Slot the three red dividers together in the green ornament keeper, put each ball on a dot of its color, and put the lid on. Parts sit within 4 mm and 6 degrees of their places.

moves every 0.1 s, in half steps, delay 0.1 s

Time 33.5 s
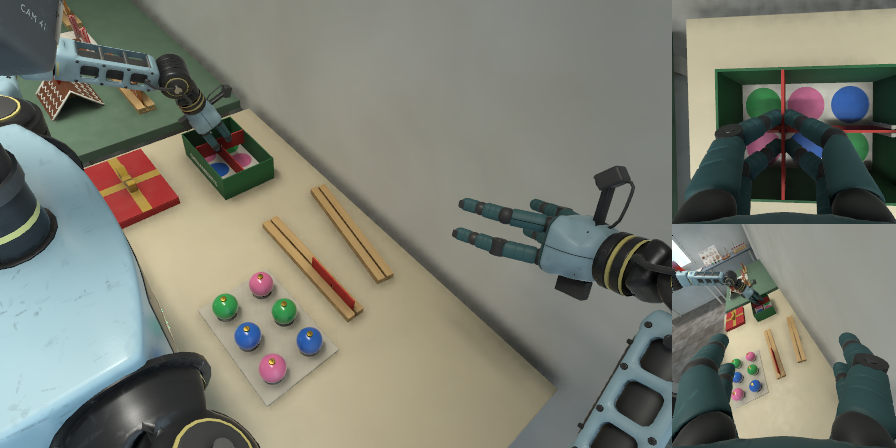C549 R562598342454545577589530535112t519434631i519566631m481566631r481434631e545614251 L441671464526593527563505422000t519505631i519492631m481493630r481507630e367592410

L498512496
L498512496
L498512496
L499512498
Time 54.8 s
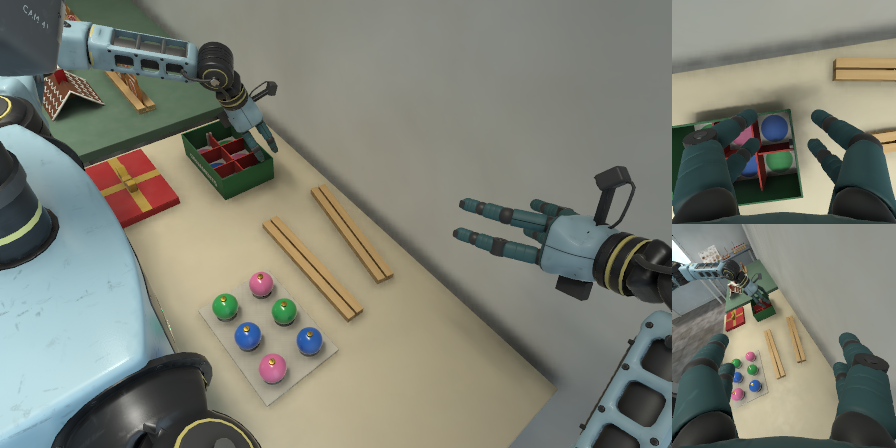C549 R562598342454545577589530535112t519434631i519566631m481566631r481434631e545613250 L470657448531593519548502413056t519536631i519464631m481464631r481536631e381590417

L584498476502546495500
L580498469501546493500
L576498460501546493500
L569498450501548493500e553498512
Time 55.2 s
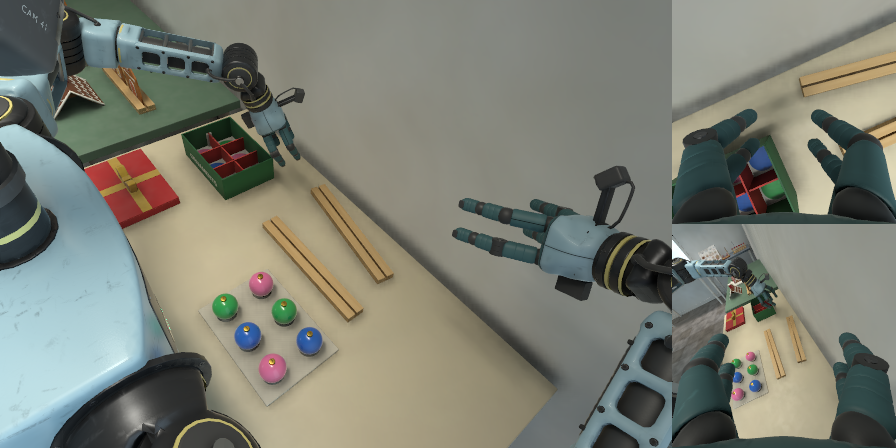C549 R562598342454546577589530535112t519434631i519566631m481566631r481434631e545613250 L485657443537592510523501403056t519536631i519464631m481464631r481536631e391590420

L562498440499548494500
L550498430499546494500
L538500423499546494500
L525500416499546494500
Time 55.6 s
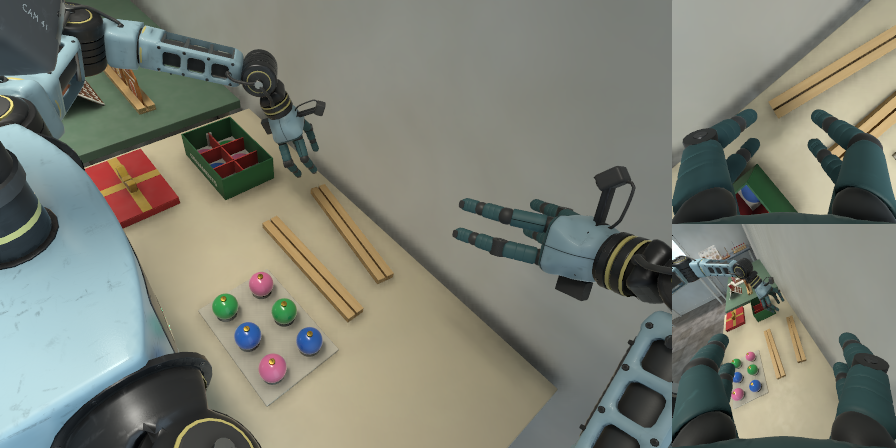C549 R562598342454545577589530535112t519434631i519566631m481566631r481434631e545613250 L497656433542591499495501400056t519536631i519464631m481464631r481536631e399590422

L513498415499546494500
L503498411497546495500
L494498411497546495500
L486498413496546496500
